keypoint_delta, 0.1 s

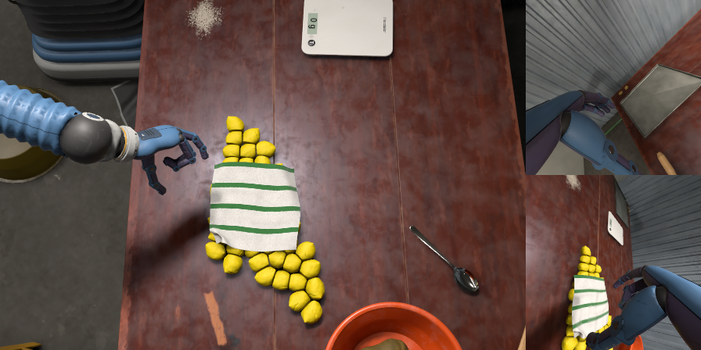R -248 1108 376, 26 90 -35, 75 4 67, 61, tips 15 -8 142, 15 102 142, 6 34 80, -9 31 71. L 51 992 1285, 0 100 0, -100 0 0, 116, tips 15 27 139, 23 -111 142, 6 -111 142, -11 -111 137. Camera 2051, -7 95 31, 100 7 0

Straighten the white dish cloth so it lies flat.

R523516471492505514485504493t500506501i500490500m500500500r500500500 L500500500501500499501500499
